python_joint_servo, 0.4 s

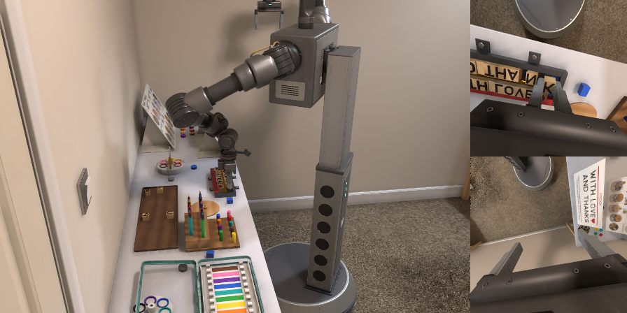R joints 168 45 -130 125 -84 52 -149, 343 -352 1389, 0 0 -100, 84 54 0, 110. L joints 64 37 -124 123 -55 -43 -159, 270 260 825, 0 0 -100, -54 84 1, 20. Torso joints 877. Base. Camera -449 1698 1706, 39 -82 -42, -90 -43 -1
right.servo_j([2.931, 0.786, -2.268, 2.176, -1.467, 0.915, -2.608])
right.gripper.move(0.110)
left.servo_j([1.124, 0.654, -2.167, 2.140, -0.960, -0.745, -2.783])
left.gripper.move(0.020)
torso.move(0.877)
base.move(0.000, 0.000, 0.000)

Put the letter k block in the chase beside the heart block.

left.servo_j([1.113, 0.652, -2.166, 2.126, -0.949, -0.747, -2.797])
left.gripper.move(0.000)
